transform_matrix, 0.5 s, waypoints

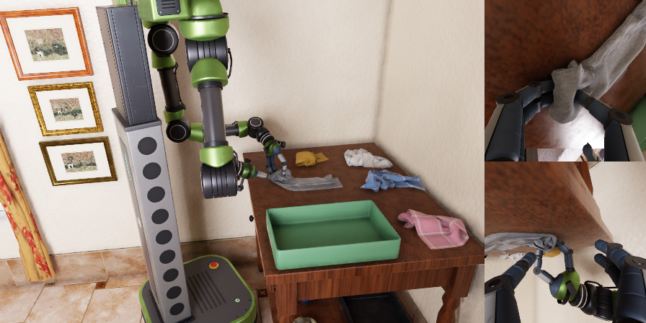R 318 -64 824, 69 46 -56, -55 83 0, 89, tips 0 -54 146, 12 52 147, -12 53 147. L 442 -48 788, 8 -41 -91, 18 -89 42, 28, tips 0 21 144, 12 -24 145, -12 -24 145. Base. Camera -327 -1252 1542, 39 81 -43, 89 -46 -5
right matrix: -0.472 -0.550 0.689 0.318 -0.306 0.835 0.457 -0.064 -0.827 0.005 -0.563 0.824; gripper: 0.089; thumb: 0.000 -0.054 0.146; index: 0.012 0.052 0.147; middle: -0.012 0.053 0.147
left matrix: 0.980 0.182 0.080 0.442 0.198 -0.891 -0.409 -0.048 -0.003 0.416 -0.909 0.788; gripper: 0.028; thumb: 0.000 0.021 0.144; index: 0.012 -0.024 0.145; middle: -0.012 -0.024 0.145
base: 0.000 0.000 0.000

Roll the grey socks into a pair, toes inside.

right matrix: -0.472 -0.550 0.689 0.319 -0.306 0.835 0.457 -0.064 -0.827 0.004 -0.563 0.824; gripper: 0.090; index: 0.012 0.053 0.147
left matrix: 0.980 0.174 0.094 0.442 0.198 -0.852 -0.485 -0.047 -0.004 0.494 -0.869 0.787; gripper: 0.013; thumb: 0.000 0.014 0.143; index: 0.012 -0.016 0.145; middle: -0.012 -0.016 0.145
